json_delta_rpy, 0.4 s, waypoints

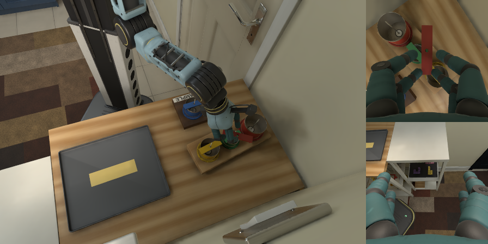R 391 -289 248, 60 48 -65, 59 -81 -5, 112, tips 19 -66 131, 19 66 131, -19 66 131, -19 -66 131. L 248 610 161, -2 47 -88, 100 1 -2, 28, tips 19 22 131, 19 -22 131, -19 -16 132, -19 15 133. Base. Camera 546 514 734, -45 -7 -89, -27 96 6

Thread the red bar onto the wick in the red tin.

{"right": {"position": {"x": -0.2, "y": 0.1, "z": 0.1}}, "left": {"position": {"x": -32.5, "y": 32.1, "z": 1.0}, "rotation": {"roll": 0.6, "pitch": -0.2, "yaw": 21.5}, "thumb": {"thumb_x": 0.0, "thumb_y": 0.2, "thumb_z": 0.0}, "index": {"index_x": 0.0, "index_y": -0.3, "index_z": 0.1}, "middle": {"middle_x": 0.0, "middle_y": 13.6, "middle_z": -4.7}, "ring": {"ring_x": 0.0, "ring_y": -14.0, "ring_z": -5.0}}, "base": {"forward": -0.2, "left": 0.0, "turn_left": 0.0}}
